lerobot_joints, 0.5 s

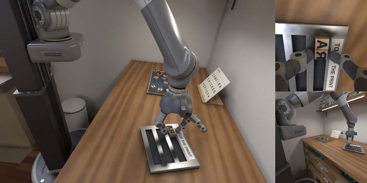R joints 40 53 -5 88 0 42 -61, 522 -420 47, 7 0 -100, 100 -3 7, 29, tips 0 -27 177, 30 119 162, 0 25 179, -30 117 164. Torso joints 867. Base. Camera 282 -809 484, 19 83 -53, 98 -20 5
{"j1.pos": 40.0, "j2.pos": 53.0, "j3.pos": -4.9, "j4.pos": 88.4, "j5.pos": 0.4, "j6.pos": 41.8, "j7.pos": -60.7, "grip.pos": 19, "thumb_x.pos": 0.0, "thumb_y.pos": -27.3, "thumb_z.pos": 176.5, "index_x.pos": 30.3, "index_y.pos": 118.8, "index_z.pos": 162.2, "middle_x.pos": 0.0, "middle_y.pos": 24.8, "middle_z.pos": 178.7, "ring_x.pos": -30.3, "ring_y.pos": 116.9, "ring_z.pos": 163.5, "t1.pos": 867.1, "forward.pos": 0.0, "left.pos": 0.0, "turn_left.pos": 0.0}

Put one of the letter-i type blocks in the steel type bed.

{"j1.pos": 39.4, "j2.pos": 49.5, "j3.pos": -5.3, "j4.pos": 89.6, "j5.pos": -0.8, "j6.pos": 44.6, "j7.pos": -60.9, "grip.pos": 20, "thumb_x.pos": 0.0, "thumb_y.pos": -28.1, "thumb_z.pos": 175.9, "index_x.pos": 30.3, "index_y.pos": 124.8, "index_z.pos": 157.0, "middle_x.pos": 0.0, "middle_y.pos": 25.8, "middle_z.pos": 177.7, "ring_x.pos": -30.3, "ring_y.pos": 123.8, "ring_z.pos": 157.5, "t1.pos": 867.0, "forward.pos": 0.1, "left.pos": 0.0, "turn_left.pos": 0.0}
